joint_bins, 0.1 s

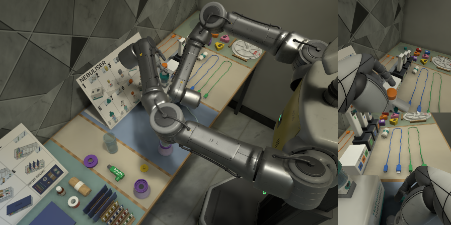R joints 88 36 -117 100 -115 80 43, 565 -229 888, 63 -5 -78, -41 -87 -27, 16, tips 16 28 122, 17 74 124, 7 47 80, -11 44 71. L joints 84 9 -60 54 113 -60 1, 640 -244 1096, -56 -29 -78, -46 89 1, 38, tips 13 -14 134, 16 -89 136, 7 -47 80, -11 -44 72. Torso joints 805. Base. Camera 331 572 1915, 19 -56 -81, -94 -35 2

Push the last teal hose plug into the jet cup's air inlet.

124 123 125 119 133 137 129 42 128 128 128 128 128 128 128 128 128 128 128 128 128 128 128 128 128 128 128 93 128 128 128 128 128 128 128 128 128 128 128 128 128 128 128 128
